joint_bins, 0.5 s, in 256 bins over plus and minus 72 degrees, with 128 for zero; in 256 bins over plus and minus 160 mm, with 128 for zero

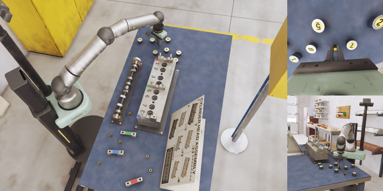R joints -1 57 2 52 -1 71 -9, 732 15 24, 0 0 -100, -18 98 0, 11. Torso joints 463. Base. Camera 64 -971 1347, 23 46 -86, 83 -55 -7

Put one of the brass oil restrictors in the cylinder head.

128 128 127 128 129 129 128 0 159 128 128 128
